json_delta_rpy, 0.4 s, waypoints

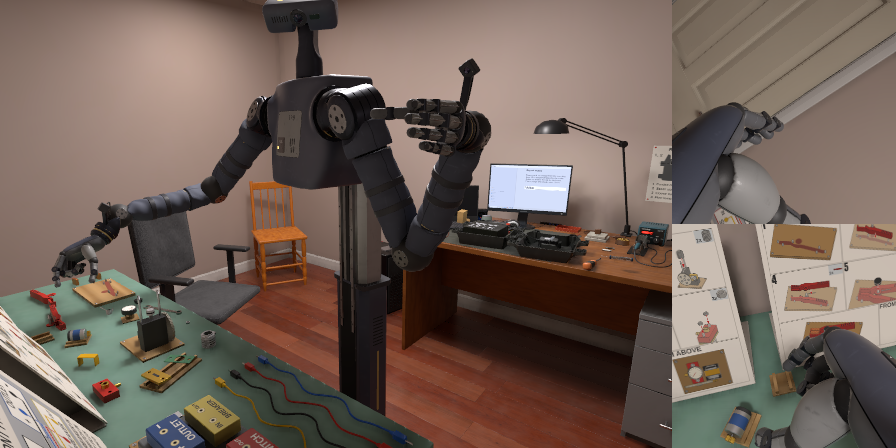R 631 -285 991, 17 62 -76, 96 -27 0, 42, tips 15 8 124, 15 86 125, 6 43 75, -10 40 66, -21 39 60. L 236 534 1397, 95 -29 8, -29 -96 -1, 96, tips 15 12 123, 21 -106 124, 4 -106 125, -13 -107 122, -28 -104 102. Base. Camera 637 978 1383, -54 -81 -23, -83 56 -2

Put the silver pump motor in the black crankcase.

{"right": {"position": {"x": 0.3, "y": 3.5, "z": -51.1}, "rotation": {"roll": -0.3, "pitch": 0.3, "yaw": 0.4}, "thumb": {"thumb_x": 0.0, "thumb_y": 0.1, "thumb_z": 0.0}, "index": {"index_x": 0.0, "index_y": 0.2, "index_z": 0.0}, "middle": {"middle_x": 0.0, "middle_y": 0.0, "middle_z": 0.1}, "ring": {"ring_x": -0.1, "ring_y": 0.0, "ring_z": 0.0}, "little": {"little_x": 0.6, "little_y": 0.0, "little_z": -0.2}}, "left": {"position": {"x": -0.2, "y": 0.2, "z": -0.1}}}
